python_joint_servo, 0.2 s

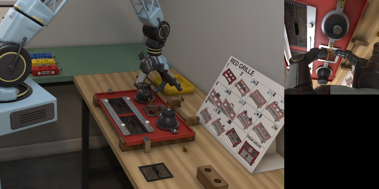R joints 3 36 5 111 -6 33 14, 678 12 60, 1 0 -100, 99 -13 1, 20, tips 0 -23 158, 30 124 157, 0 21 161, -30 125 157. Torso joints 489. Camera -332 -1118 728, 59 70 -41, 78 -62 6
arm.servo_j([0.054, 0.620, 0.095, 1.936, -0.108, 0.584, 0.241])
arm.gripper.move(0.020)
arm.move_thumb(0.000, -0.023, 0.158)
arm.move_index(0.030, 0.124, 0.157)
arm.move_middle(0.000, 0.021, 0.161)
arm.move_ring(-0.030, 0.125, 0.157)
torso.move(0.489)

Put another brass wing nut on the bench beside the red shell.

arm.servo_j([0.059, 0.628, 0.101, 1.936, -0.116, 0.578, 0.222])
arm.gripper.move(0.021)
